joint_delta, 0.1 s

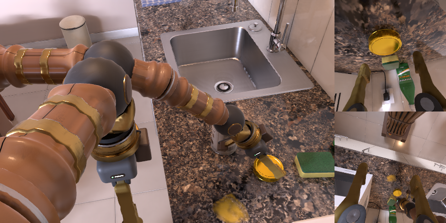R joints 133 17 66 112 126 70 -101, 364 -34 303, 0 0 -100, 0 100 0, 100. L joints 98 -16 -11 52 29 -8 -12, 721 133 63, 63 -4 -78, 7 100 0, 100. Torso joints 541. Camera 418 -280 710, 6 70 -71, 99 -15 -7

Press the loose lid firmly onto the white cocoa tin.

L447497472447500495521500
